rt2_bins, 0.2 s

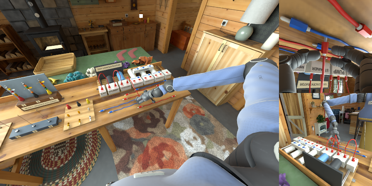R 743 -196 34, 56 39 -73, -59 81 -3, 22, tips 0 -23 158, 15 22 160, -15 22 160. Base. Head -16 46. Camera 119 -15 762, 67 -19 -71, -28 -96 0

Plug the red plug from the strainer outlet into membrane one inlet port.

0 129 130 126 128 128 128 232 128 128 128 128 128 128 128 128 128 128 128 128 128 128
